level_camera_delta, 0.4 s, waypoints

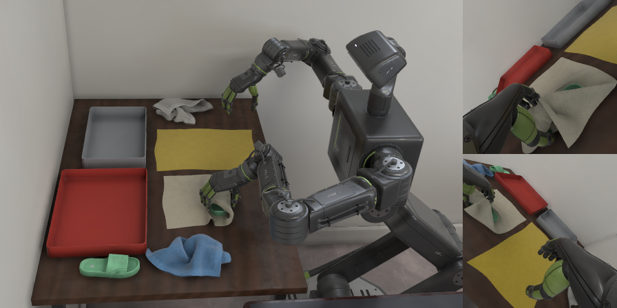R 88 979 1715, -1 100 0, -95 -1 -33, 69, tips 15 5 124, 21 89 126, 4 89 125, -13 89 121, -27 92 108. L 22 1111 1384, -16 99 0, 99 16 -3, 62, tips 16 -2 124, 21 -79 126, 4 -78 126, -13 -71 122, -27 -74 109. Base. Camera 1935, 3 56 83, 100 -6 0

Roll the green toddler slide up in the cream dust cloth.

R500499491500500500501t500501500i500499500m501500500r500499500l500500500 L502495501501498488485t500488500i500504499m501507498r500501500l500500500 B500500500
